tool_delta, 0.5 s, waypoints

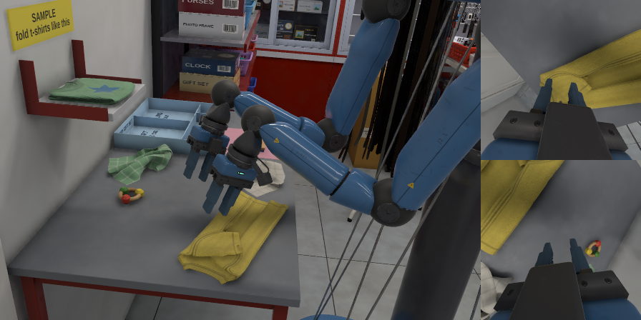R -82 526 992, -30 93 -24, -81 -37 -45, 36. L -20 527 835, -36 93 -12, 82 37 44, 34. Base. Camera 1443, 3 43 90, 100 -7 0

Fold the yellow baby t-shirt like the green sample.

R499500500500500500500 L501500500500500500501 B476391667
